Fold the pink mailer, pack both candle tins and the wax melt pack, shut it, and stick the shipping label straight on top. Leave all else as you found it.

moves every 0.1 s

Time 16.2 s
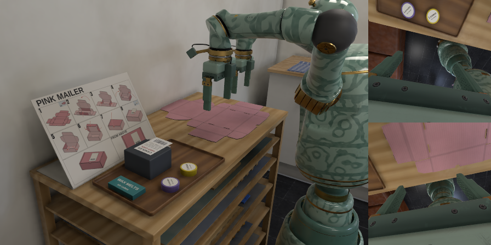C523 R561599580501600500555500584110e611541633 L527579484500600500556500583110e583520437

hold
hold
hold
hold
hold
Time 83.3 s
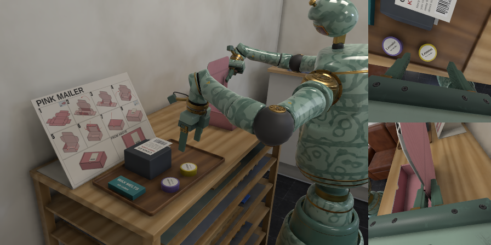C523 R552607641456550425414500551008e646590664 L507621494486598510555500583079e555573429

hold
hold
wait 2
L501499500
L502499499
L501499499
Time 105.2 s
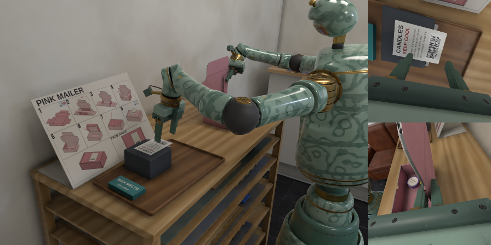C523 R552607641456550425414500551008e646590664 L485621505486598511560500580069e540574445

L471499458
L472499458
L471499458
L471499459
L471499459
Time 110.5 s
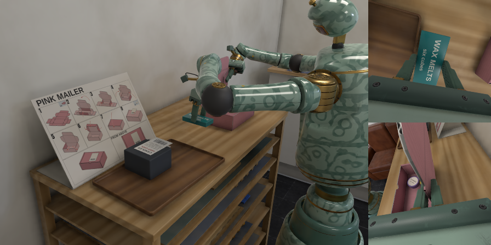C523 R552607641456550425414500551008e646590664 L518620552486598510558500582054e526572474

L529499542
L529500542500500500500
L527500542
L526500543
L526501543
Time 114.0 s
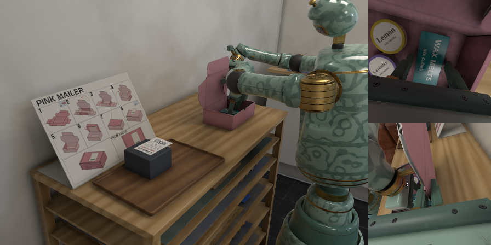C523 R552607641456550425414500551008e646590664 L562645627486599510556500583066e554582552

L501492500
L501478500
L501465499
L500457498
L494459492502500499500
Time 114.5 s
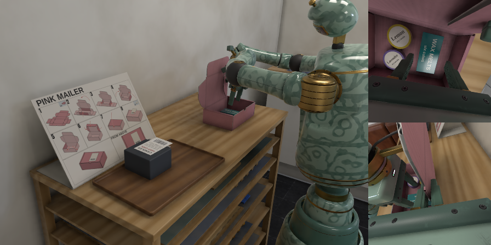C523 R552607641456550425414500551008e646590664 L562629627486598510556499583066e553574552

L486468483506501496500
L478479474508502494500
L474488469510503492500
L473493468511503492500
L472494467511502492500
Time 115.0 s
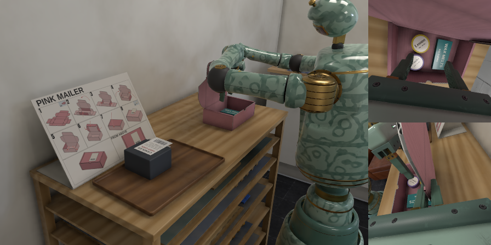C523 R552607641456550425414500551008e646590664 L549619612498596529558477579066e534573530

L472493467511502492500
L472493467511503492500
L472493467511503492500
L472493468511503492500
L479494475509502494500
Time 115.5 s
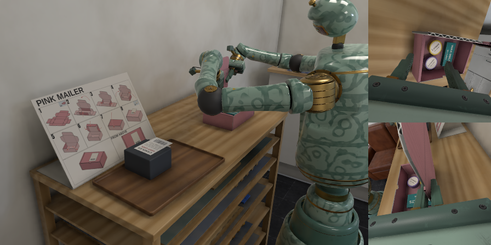C523 R552607641456550425414500551008e646590664 L534616596512587547556455569066e526583499

L491497489504501497500
hold
L501500501
hold
L497499496502500503460
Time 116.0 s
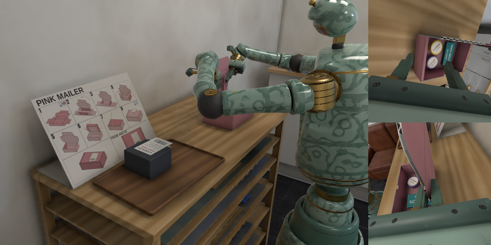C523 R552607641456550425414500551008e646590664 L531615593515585550556451567066e525584495

L491497491507500509460
L487494487510500514460
L486493486510500515473
L487494487510500515500
L487493487511500515500
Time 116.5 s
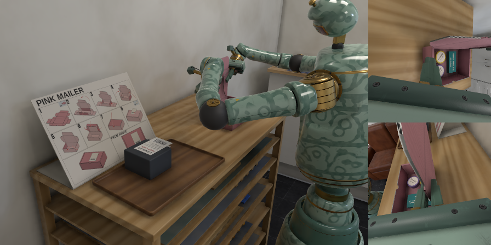C523 R552607641456550425414500551008e646590664 L524613586493576565568456559000e526588482

L485492494510500514500
L481491508509500513500
L479489522508500512500
L479489532506500509500
L489492528505500506500
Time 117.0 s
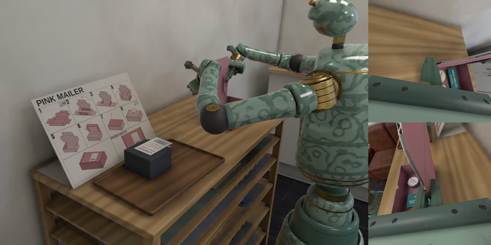C523 R552607641456550425414500551008e646590664 L513608595478563575577464553000e527592483

L507496514
L521498502
L527498499
L529499500501502498500
L529499503502504495500
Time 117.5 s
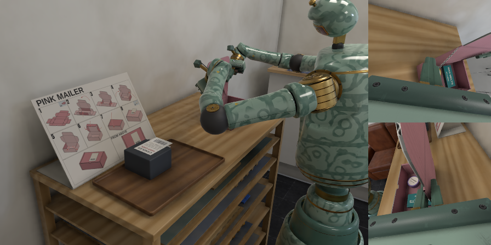C523 R552607641456550426414500551008e646590664 L523607596478561576578464551000e527593485

L525499503504507491500
L522497504505510488500
L520497509505511487500
L518497515506511486500
R502501498502500503500 L515499513505508489500
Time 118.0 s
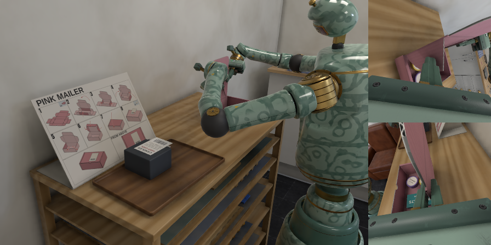C523 R552607641456550425414499551008e646590664 L534606601506555583575442533000e528595485

R507501495506500509500 L513502502502503494500
R511502492509501513500 L513505494
R512504492510500514500 L513506492
R511504492510499514500 L512507492
R511505492510500514500 L511509492
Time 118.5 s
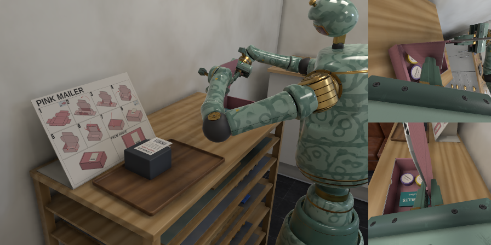C523 R557608637443549434418470549008e658594666 L540610598508554584573440532000e529598483

R511506492509500513500 L510509493
R511507492509499513500 L510510493
R511508492510499514500 L509511494
R511509492510499514500 L509511494
R510509493510499513500 L508512494
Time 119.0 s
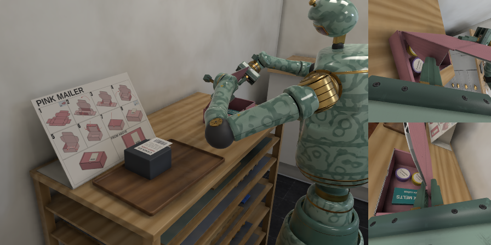C523 R563611634430543443430441541008e671600665 L545616594508554583573440532000e531602479

R510510493510499513500e521506497 L507513495
R509511493510499513500e520506496 L506513496
R509512493510499513500 L505513496
R507510495508499510500 L504510497501500500500
hold
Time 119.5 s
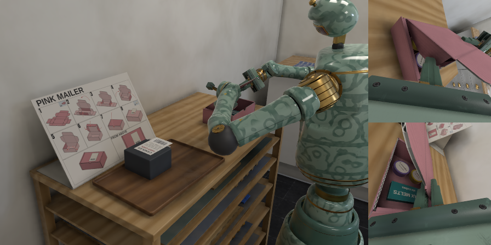C523 R566616631421534449446421530008e682604663 L548622592509554584573440532000e533606476

hold
hold
R501502499
L498495493497499500500
L493487481491496498500
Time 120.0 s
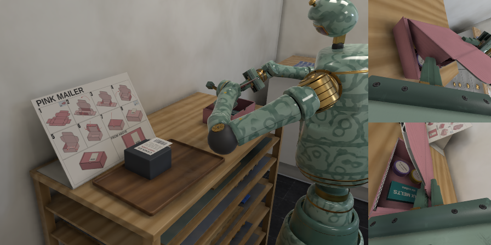C523 R567616631421534448446422530008e682604663 L547621590508557582572440535000e533604475

L492478481486494497500
L496471493484494497500
R500501500500500500500 L501467504483494498500
L505467509483494499500
R501501500 L512473515484494500500
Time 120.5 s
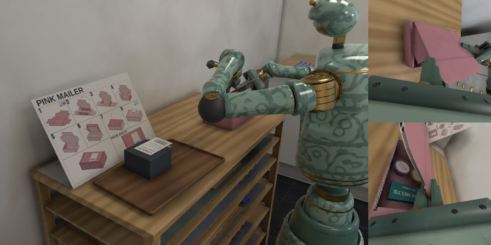C523 R567616631421534449446421530008e682604663 L547604590502578562564451559000e525584487

L521483523484494501500
L528489529485495503500
L531491531485496503500
L532491531486496503500
L532491531486496503500
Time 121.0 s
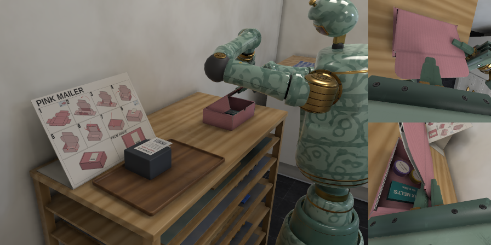C523 R567616631421534449446421530008e682604663 L564598606495593537560474575000e531561520

L531493529487496503500e534473553
L529496526490496503500
L527502521494498502500
L523508514497499500500
R500501500501500500500 L518514507501500501500
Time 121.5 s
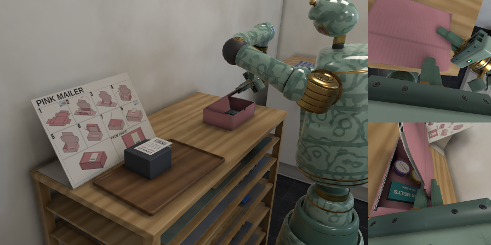C523 R567616631421534448446421530008e682604663 L577598618490597522557487581000e547552542

R500501500501500501500 L513520499504501504500
R500501500501500501500 L509524495505501506500
R500500500 L505526495505500507500
R500499500500500501500 L500528498505500508500
R501498499500500502500 L496528502506500509500e498517503
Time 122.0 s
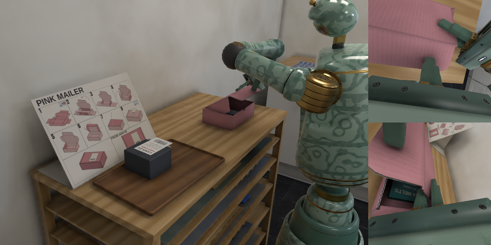C523 R567618631421534449448419527008e682605662 L582612617477592532559487580000e547556544

R501498499 L490525506507500509500
R501499499500500501500 L484521509506500509500
R503502497502500505500 L486518508504500507500
R506506496505499510500 L494516503502500503500
R507510494508499513500 L501513498
